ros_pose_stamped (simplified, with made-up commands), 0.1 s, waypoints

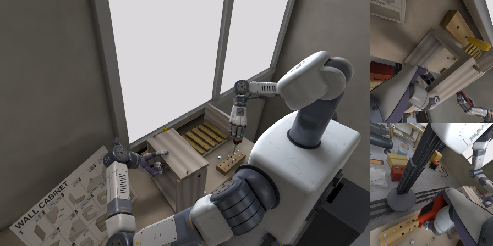R 377 -272 232, -4 4 -100, -64 77 6, 36, tips 13 18 124, 20 68 126, 4 69 126, -13 65 121, -28 63 109. L 483 93 251, -30 -95 1, -1 1 100, 38, tips 15 -20 124, 24 -73 125, 6 -73 126, -10 -40 66, -21 -39 59. Base. Camera -71 545 1031, 54 -55 -64, -69 -73 4
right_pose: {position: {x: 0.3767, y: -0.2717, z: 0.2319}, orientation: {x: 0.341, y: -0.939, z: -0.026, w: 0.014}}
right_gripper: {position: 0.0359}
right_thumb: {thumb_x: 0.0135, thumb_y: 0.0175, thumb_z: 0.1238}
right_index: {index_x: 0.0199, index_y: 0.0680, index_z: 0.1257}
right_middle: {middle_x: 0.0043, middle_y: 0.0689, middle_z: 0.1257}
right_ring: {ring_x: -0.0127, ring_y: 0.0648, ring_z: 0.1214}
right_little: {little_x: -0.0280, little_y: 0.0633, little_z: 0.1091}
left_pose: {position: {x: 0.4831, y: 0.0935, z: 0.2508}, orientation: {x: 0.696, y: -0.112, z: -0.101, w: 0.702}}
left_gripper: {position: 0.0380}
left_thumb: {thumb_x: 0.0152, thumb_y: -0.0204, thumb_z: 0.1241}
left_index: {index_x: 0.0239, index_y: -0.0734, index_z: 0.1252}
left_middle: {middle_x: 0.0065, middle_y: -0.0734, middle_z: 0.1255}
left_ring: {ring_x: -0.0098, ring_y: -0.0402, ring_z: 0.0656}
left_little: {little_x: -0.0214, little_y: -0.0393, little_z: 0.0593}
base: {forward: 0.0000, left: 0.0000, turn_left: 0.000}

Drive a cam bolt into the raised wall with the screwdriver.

right_pose: {position: {x: 0.3719, y: -0.2711, z: 0.2187}, orientation: {x: 0.340, y: -0.940, z: -0.025, w: 0.013}}
right_gripper: {position: 0.0215}
right_thumb: {thumb_x: 0.0155, thumb_y: 0.0516, thumb_z: 0.1138}
right_index: {index_x: 0.0209, index_y: 0.0450, index_z: 0.1177}
right_middle: {middle_x: 0.0048, middle_y: 0.0540, middle_z: 0.1201}
right_ring: {ring_x: -0.0123, ring_y: 0.0613, ring_z: 0.1198}
right_little: {little_x: -0.0279, little_y: 0.0632, little_z: 0.1091}
left_pose: {position: {x: 0.4834, y: 0.0941, z: 0.2512}, orientation: {x: 0.696, y: -0.112, z: -0.101, w: 0.702}}
left_gripper: {position: 0.0390}
left_thumb: {thumb_x: 0.0154, thumb_y: -0.0205, thumb_z: 0.1241}
left_index: {index_x: 0.0239, index_y: -0.0735, index_z: 0.1252}
left_middle: {middle_x: 0.0065, middle_y: -0.0735, middle_z: 0.1255}
left_ring: {ring_x: -0.0098, ring_y: -0.0402, ring_z: 0.0658}
left_little: {little_x: -0.0211, little_y: -0.0393, little_z: 0.0593}
base: {forward: 0.0000, left: -0.0005, turn_left: 0.000}
